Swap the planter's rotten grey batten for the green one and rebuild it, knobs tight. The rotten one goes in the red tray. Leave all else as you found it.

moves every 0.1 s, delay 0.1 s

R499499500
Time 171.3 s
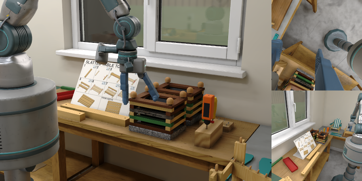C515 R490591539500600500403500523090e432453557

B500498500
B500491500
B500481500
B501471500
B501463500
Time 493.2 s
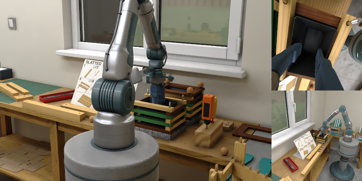C515 R521626650501600500445500416045e493495587

R503459499
R509459497
R525468493
R542480490499500501500
R552489487
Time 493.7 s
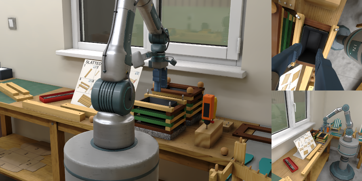C515 R528608648501600500445500416045e493491578

R554491487498500501500
R553491486
R554490486499500500503
R554491486499500500500
R554491486
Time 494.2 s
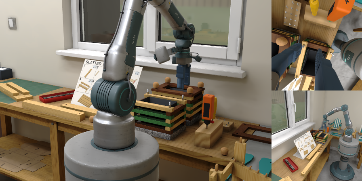C515 R555604641498600498446497416046e504494579

R553493486498500499500
R553494486
R553496487499500500500
R554497486499500500500
R553501486499500500500
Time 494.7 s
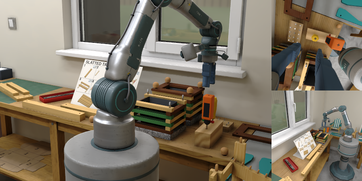C515 R583601634497600496446495416048e519501581

R552506486499500500500
R548517487499500500500
R544527489
R537536490499500499500
R533541491499500499500
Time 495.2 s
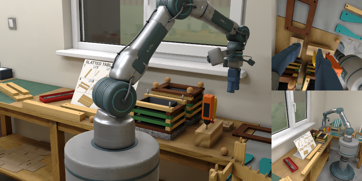C515 R610611627495600494446492416049e537514585

R530545492
R531545492499501500500
R530545492
R531544492
R530544491
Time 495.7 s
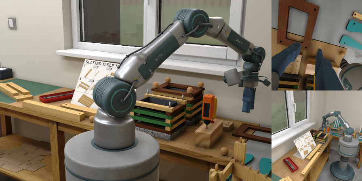C515 R626635622494600492445490417048e553532587

R529543492500499499500
R521538494
R511530497
R503515499500500499500
R500504499
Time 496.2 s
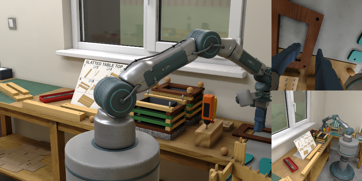C515 R636652620494600492446490417049e561547588

hold
hold
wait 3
R498498500
hold
hold
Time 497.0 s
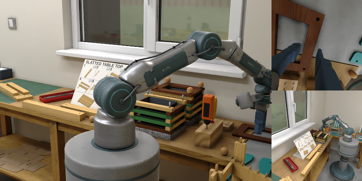C515 R636652620494600492446490417048e561547588

hold
R499510500
R500521501
R500524502
R501517502
R500508501
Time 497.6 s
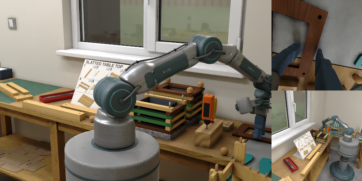C515 R636661621494599492446490417048e563553590

hold
hold
R499498500
R499498500500500500478
hold
hold
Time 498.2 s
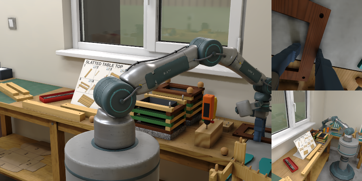C515 R637661621494599492446490417040e564554590

hold
R499497499
R499491499
R498482499
R496465500
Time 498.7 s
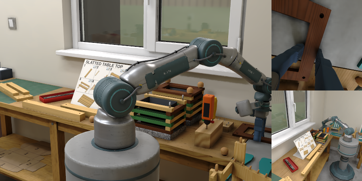C515 R637660621494599491446490417039e563552590

R494451501
R491443501
R487443501
R482445502
R479445503
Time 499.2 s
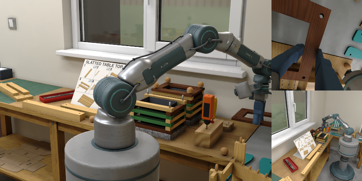C515 R633636622495600492446490417039e555535587

R477446503
R476446503
R474448504
R471451505
R463458505
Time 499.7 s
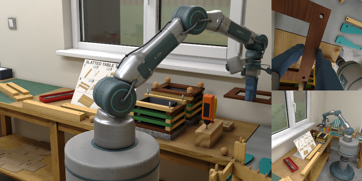C515 R621610624495600492446490417039e542519585

R455467506
R448477508
R445485509
R444489509
R444490508
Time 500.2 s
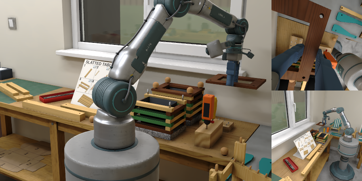C515 R597597629495599491446490417039e523504582

R444490508
R444492509
R444494509
R443496509
R443497509
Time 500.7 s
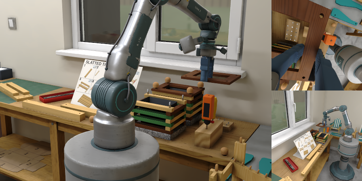C515 R569594634495599491446490417039e506495578

R443499509
R445506509
R446514508
R449522508
R451527508
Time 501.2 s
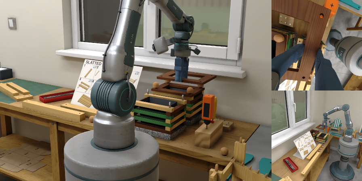C515 R541598639495599491446490417039e495491575

R453530507
R455529507
R462524506501500500500
R471518504
R484510502
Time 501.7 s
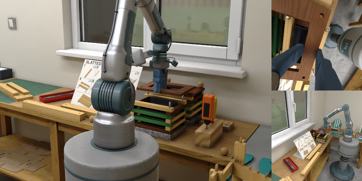C515 R518613643495599491446490417039e491492580

hold
hold
hold
R500498499
hold
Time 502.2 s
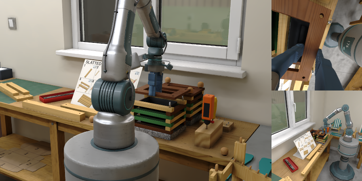C515 R517614643494599492446490417039e491492580

hold
R501499499
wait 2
R499498499
hold
R497498495
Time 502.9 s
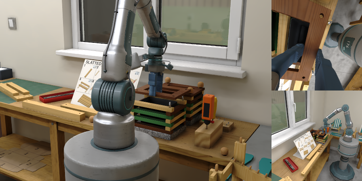C515 R517614643494599492446490417039e491492580

R492499488
R489500484
R490500484
R493500489
R496501493
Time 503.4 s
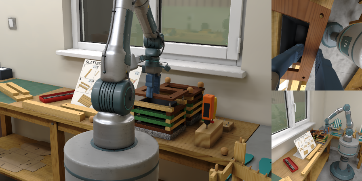C515 R513615637495600492446490417039e488490575

R498502497
R499502499
R499502499
R499503499
R500502499
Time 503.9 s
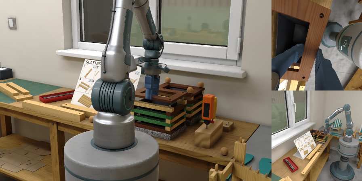C515 R513617637494599492446490417039e488490576

hold
hold
hold
R499503499
R499507499
R499509499
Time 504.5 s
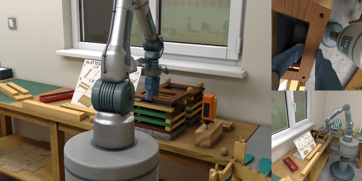C515 R513619637494599492446490417039e489491578

R500507500
R499504499
hold
hold
hold
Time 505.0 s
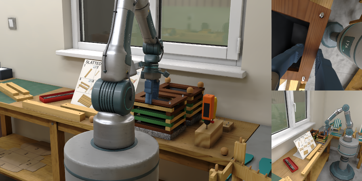C515 R513621637494599492446490417039e490491579

R500500500
R500501500
R500503500
R500504499
R500503499
hold
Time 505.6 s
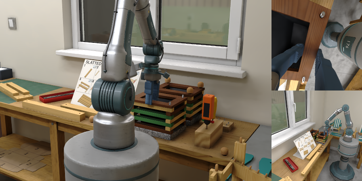C515 R513623637494600492446490417039e490492580

hold
R500500499500500500510
R500500499500500500508
hold
hold
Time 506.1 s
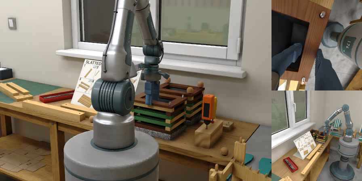C515 R513623637494600492446490417049e490492580

R499497499
R499493498
R498484497
R499472498
R492467504500504500500
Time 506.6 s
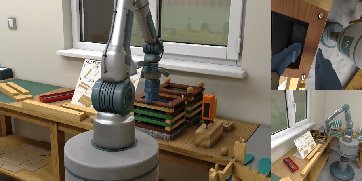C515 R512616636495600492445491417047e488490576

R480471512500512499500
R466482521501519499500
R457491527501525499500
R452497529501527499500
R451499530501528499500
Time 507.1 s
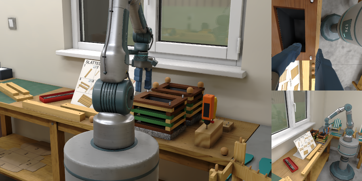C515 R496609647495600495421493439047e483490575

R451500530502528499500
R451501530502529499500
R452507530502528499500
R454515529501527499500
R457525527501525499500
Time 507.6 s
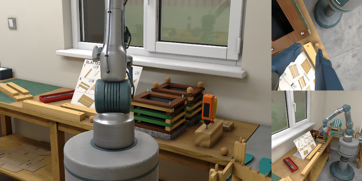C515 R470613664497600498401497488047e476493586

R460532525501523499500
R463536523501522499500
R464537523501522500500
R464538522501522500500
R464538522501521499500
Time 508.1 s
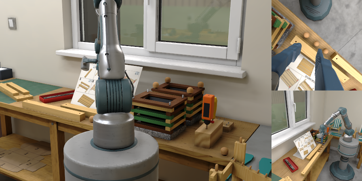C515 R451632677499600499404499527047e467503605

R464537522501521499500
R464537523501521499500
R470535519501518499500
R480532512501512500500
R491522505501506501500
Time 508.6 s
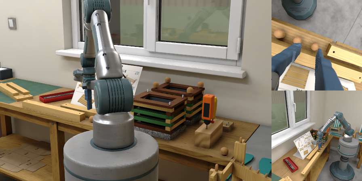C515 R436649687501600499416501554047e456518620

R498510501
hold
R501499499
R501499499500500500500
hold
hold
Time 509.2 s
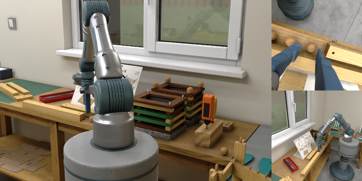C515 R436651687500600500416500555047e455520622

R501511498500500500497
R501522497
R503526495
R504518496
R503509497
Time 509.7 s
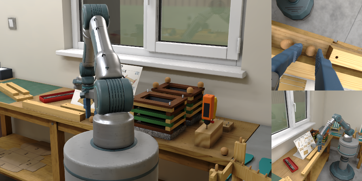C515 R437659686500600499416501555044e455524625

hold
hold
R501498499
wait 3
R502498499
hold
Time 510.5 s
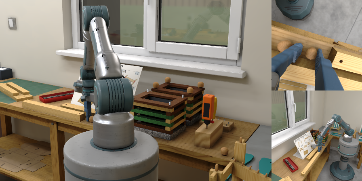C515 R437661686500600499416500555044e455525626

hold
hold
R500499499500500500474
hold
hold
hold
